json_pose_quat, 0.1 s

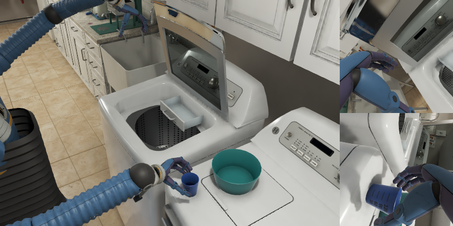R 608 -789 993, 67 -37 -64, 50 87 3, 86, tips 15 -9 143, 23 93 142, 6 92 142, -10 92 137. L 778 -18 1288, 0 0 -100, -100 0 0, 116, tips 15 27 139, 23 -111 142, 6 -111 142, -11 -111 137. Camera 160 -1416 1848, 42 70 -58, 86 -52 0
{"right": {"position": [0.608, -0.789, 0.993], "rotation": [0.411, 0.240, 0.874, -0.098], "gripper": 0.086, "thumb": [0.015, -0.009, 0.143], "index": [0.023, 0.093, 0.142], "middle": [0.006, 0.092, 0.142], "ring": [-0.010, 0.092, 0.137]}, "left": {"position": [0.778, -0.018, 1.288], "rotation": [0.000, 0.708, -0.707, -0.001], "gripper": 0.116, "thumb": [0.015, 0.027, 0.139], "index": [0.023, -0.111, 0.142], "middle": [0.006, -0.111, 0.142], "ring": [-0.011, -0.111, 0.137]}}

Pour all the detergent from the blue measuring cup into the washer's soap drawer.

{"right": {"position": [0.617, -0.794, 0.985], "rotation": [0.411, 0.239, 0.874, -0.099], "gripper": 0.080, "thumb": [0.015, -0.007, 0.141], "index": [0.023, 0.088, 0.142], "middle": [0.006, 0.086, 0.142], "ring": [-0.010, 0.087, 0.137]}, "left": {"position": [0.777, -0.018, 1.289]}}
